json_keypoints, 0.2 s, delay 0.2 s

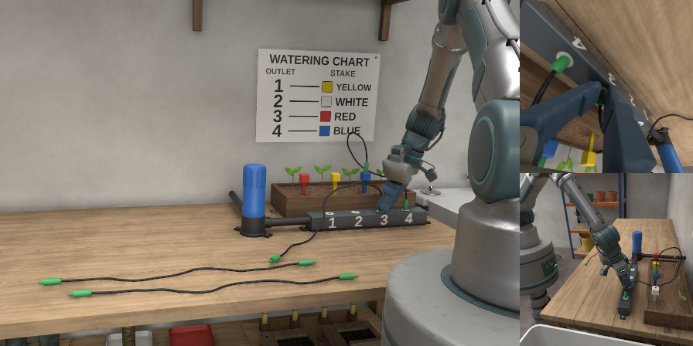R 657 -177 60, 23 24 -94, -57 82 7, 11. Base. Camera -401 451 405, 94 -25 -22, -25 -97 3
{"arm": {"points": [629.7, -205.8, 173.1, 666.2, -189.7, 58.9, 648.7, -164.7, 60.9]}, "base": [0.0, 0.0, 0.000]}

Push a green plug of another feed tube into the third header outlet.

{"arm": {"points": [628.4, -206.9, 175.7, 668.2, -195.9, 61.1, 643.9, -160.9, 63.9]}, "base": [0.1, -0.2, 0.000]}
